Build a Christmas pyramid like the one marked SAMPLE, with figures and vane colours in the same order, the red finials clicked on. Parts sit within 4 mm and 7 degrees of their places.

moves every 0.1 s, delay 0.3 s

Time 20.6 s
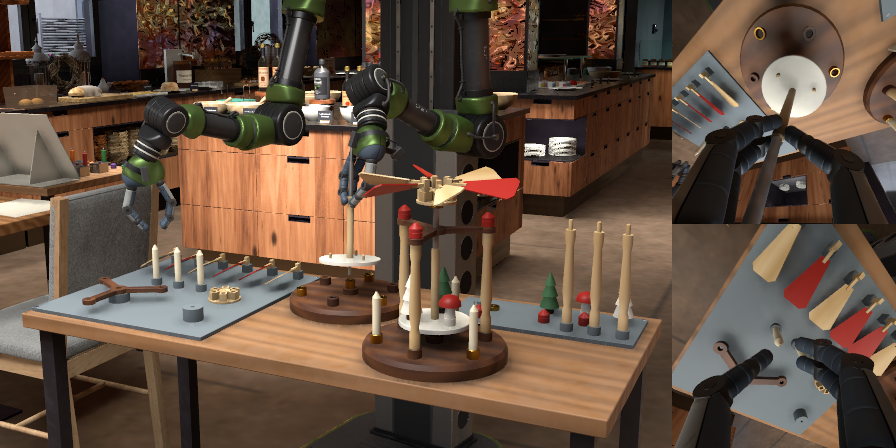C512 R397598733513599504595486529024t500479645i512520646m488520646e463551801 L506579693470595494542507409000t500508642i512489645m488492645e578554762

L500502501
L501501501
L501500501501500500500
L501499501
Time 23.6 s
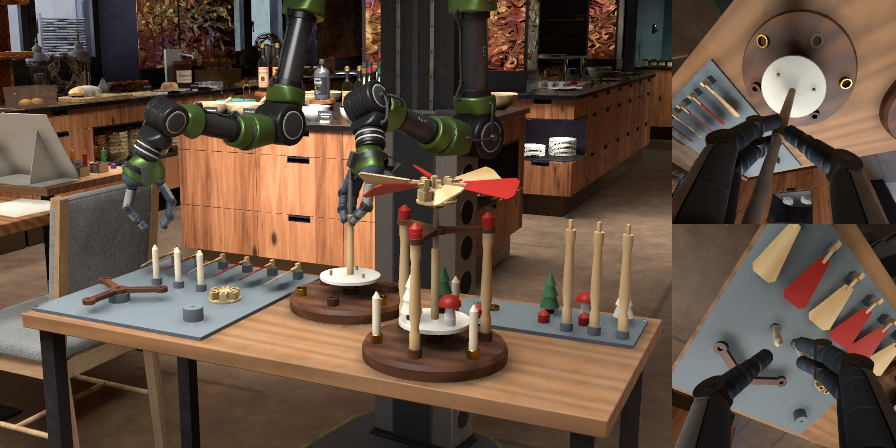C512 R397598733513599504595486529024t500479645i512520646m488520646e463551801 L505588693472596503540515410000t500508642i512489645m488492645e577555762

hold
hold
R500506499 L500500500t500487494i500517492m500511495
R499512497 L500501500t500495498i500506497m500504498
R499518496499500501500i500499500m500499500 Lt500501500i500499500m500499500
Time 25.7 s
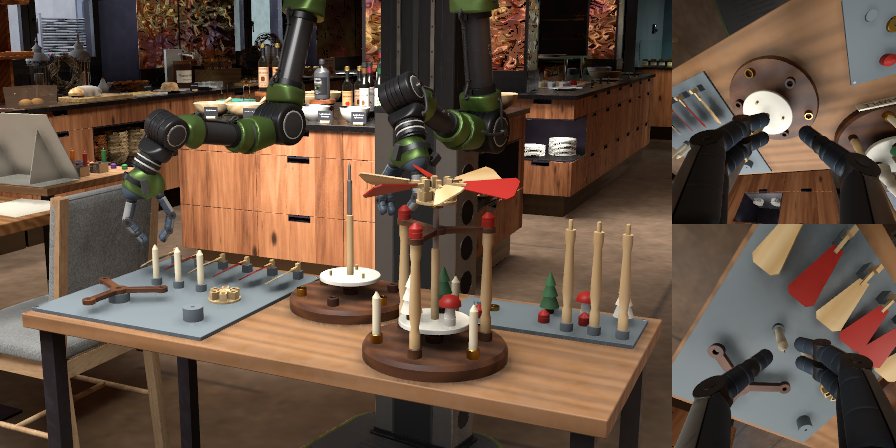C512 R397605732512599504595487529024t500479645i512520646m488520646e463551800 L530584691476597499562514423032t500525645i512476646m488476646e582553771

L567505458502462495500
L568505459502462496500
L567504459501463496500
L562503463500467497500
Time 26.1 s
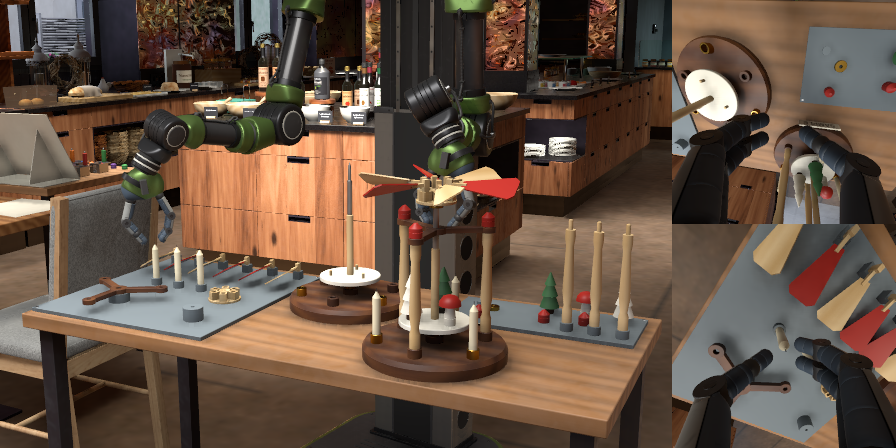C512 R397605732512599504595487529024t500479645i512520646m488520646e463551800 L553587675484598493591512461032t500525645i512476646m488476646e573555764

L555502467500472497500
L543501475500479498500
L531500483500485498500
L518500491500491499500
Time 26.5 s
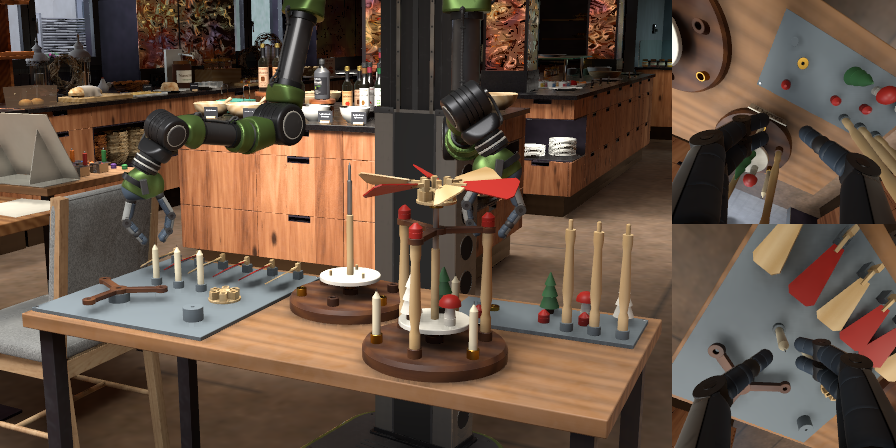C512 R397605731512599504595487529024t500479645i512520646m488520646e463551800 L572588664489599490599510494032t500525645i512476646m488476646e570555754

L509499496
hold
hold
hold
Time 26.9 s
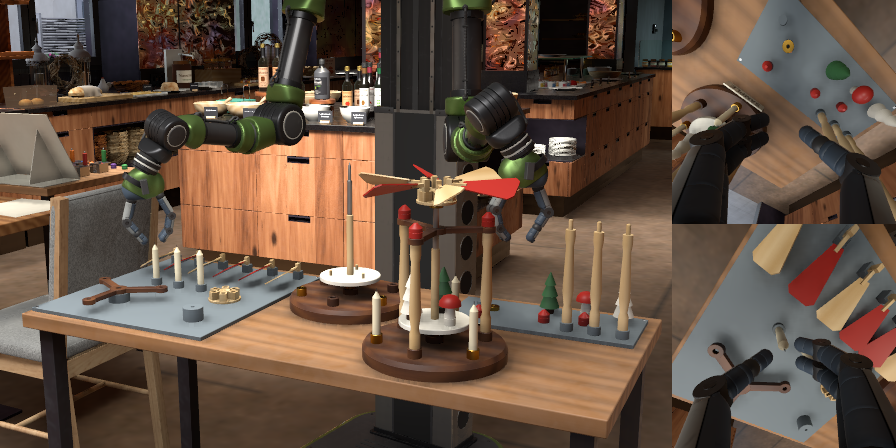C512 R397605731512599504595487529024t500479645i512520646m488520646e463551800 L582589658492599489599509511032t500525645i512476646m488476646e570555746

hold
hold
hold
L499499501
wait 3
R500506501
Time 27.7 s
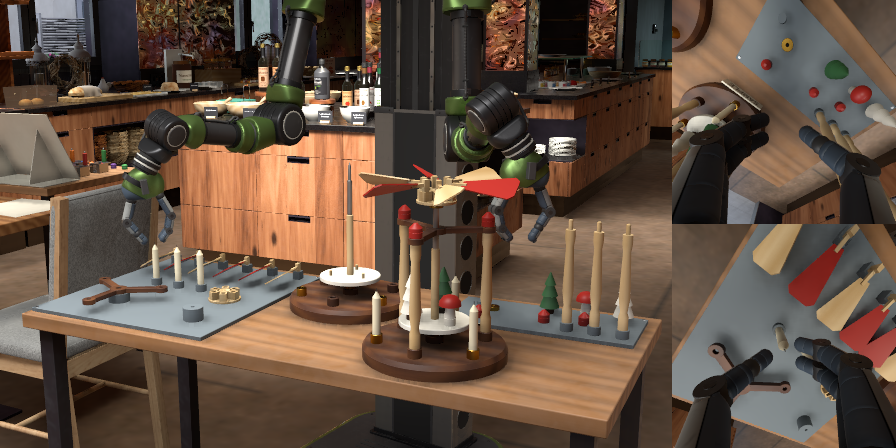C512 R397605731512599504595487529024t500479645i512520646m488520646e463551800 L582588657493599489599509512032t500525645i512476646m488476646e570554745

R500514501t500504500i500497500m500497500
R500520501t500503500i500498500m500498500
R500522501i500498500m500498500
R500521501t500503499i500498499m500498499
R500518501500500500500t500508497i500494498m500494498
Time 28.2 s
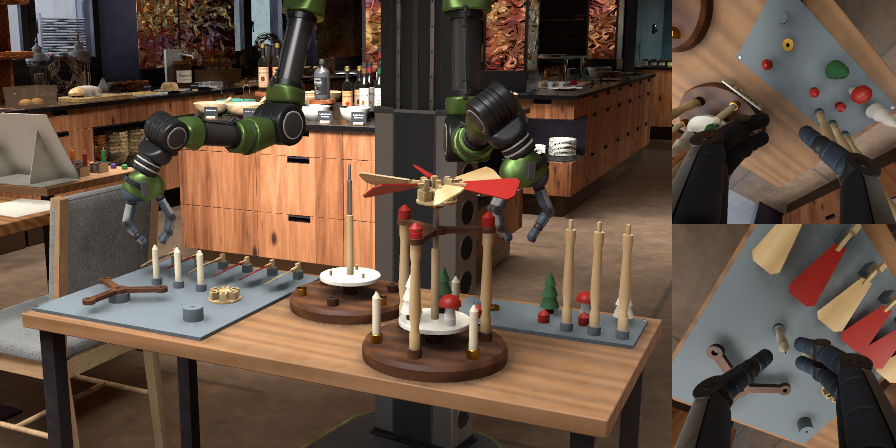C512 R397607731512599504595487529021t500481645i512519646m488519646e463551800 L582588657493599489599509512032t500525645i512476646m488476646e570554745

R500511501t500502500i500499500m500499500
Rt500504499i500497500m500497500
Rt500496502i500503502m500503502
Rt500501501i500498501m500498501
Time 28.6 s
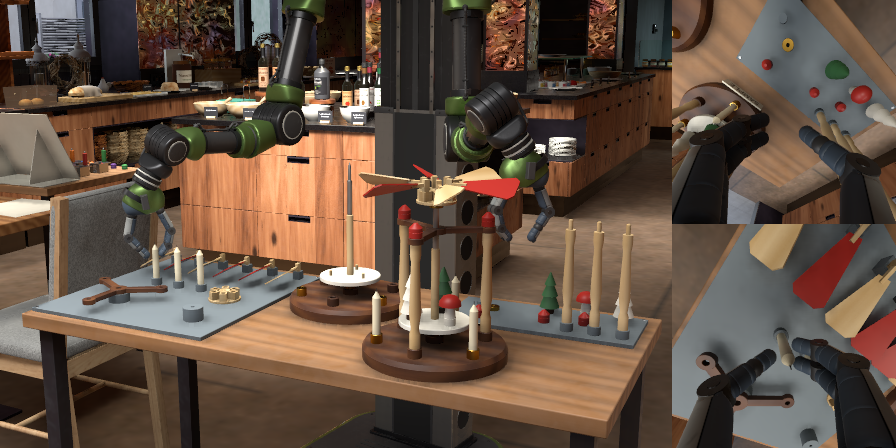C512 R397614731513599504595487529015t500484644i512516645m488516645e463551800 L582588657493599489599509512032t500525645i512476646m488476646e570554745

Rt500502502i500497501m500497501
Rt500504501i500495500m500495500
Rt500505500i500495500m500495500 L500500501
Rt500506500i500494500m500494500
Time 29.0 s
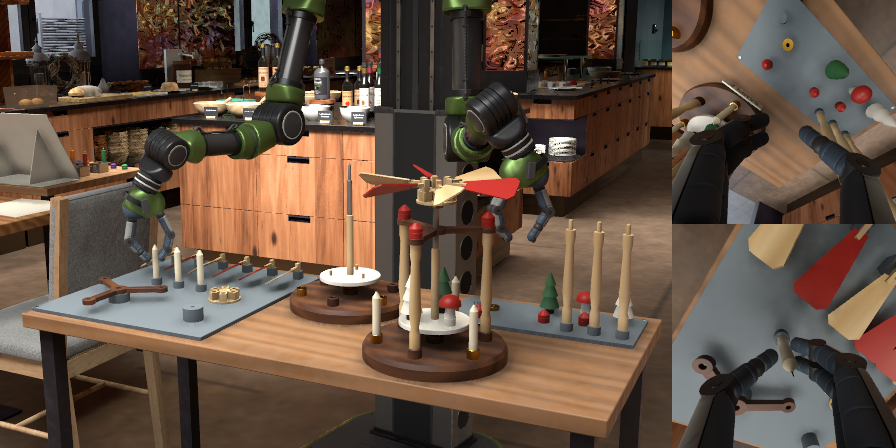C512 R397615732513599504595487529013t500485645i512515647m488515647e463551800 L582588657493599489599509512032t500525645i512476646m488476646e570554745

Rt500501500i500494500m500494500
Ri500493499m500500499
Rt500505498i500496498m500496498
Rt500512495i500495497m500494497
Rt500515493i500493496m500491496
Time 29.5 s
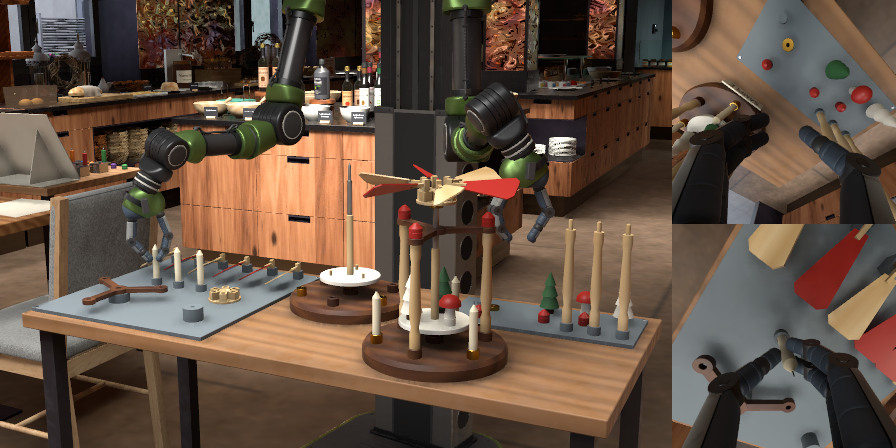C512 R397615732512599504595487529004t500489647i512510648m488510648e463551800 L582588657493599489599509512032t500525645i512476646m488476646e570554745

Rt500512495m500492497
Rt500510496
Rt500510496
hold
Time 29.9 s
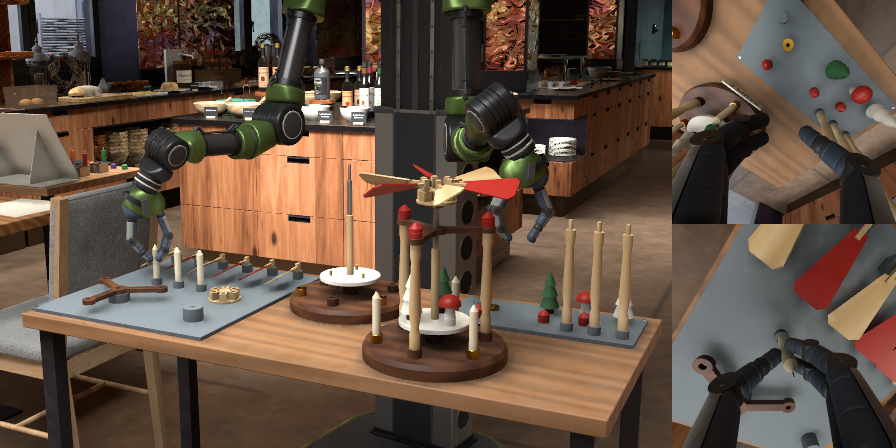C512 R397615732512599504595487529002t500491646i512510647m488510647e463551800 L582589657493599489599509512032t500525645i512476646m488476646e570554745

Rt500511495i500491496
Rm500491496
hold
Rt500506497i500496498m500495498
R500499501t500500501i500500501m500500501
R500498501t500498500i500502500m500502500
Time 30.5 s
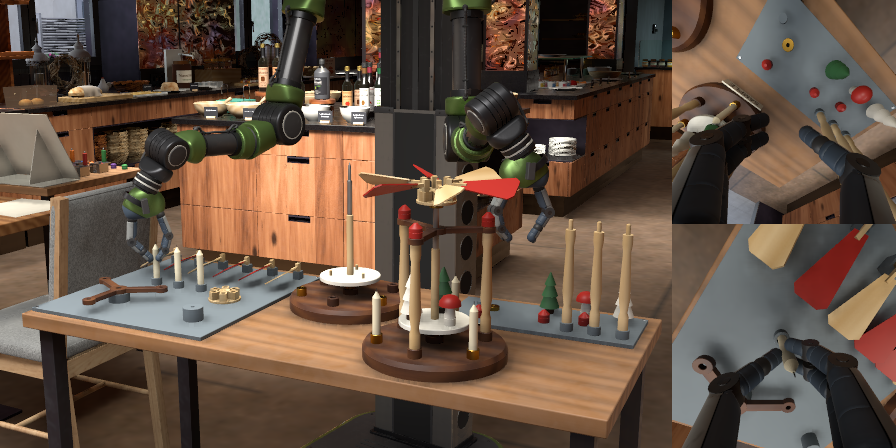C512 R397615732512599504595487529001t500491645i512509647m488509647e463551800 L582589657493599489599509512032t500525645i512476646m488476646e570554745

Rt500497500i500503500m500503500
R500498501t500496499i500504499m500504499
R500498501t500492500i500508500m500508500
R501495501t500491500i500510500m500511500
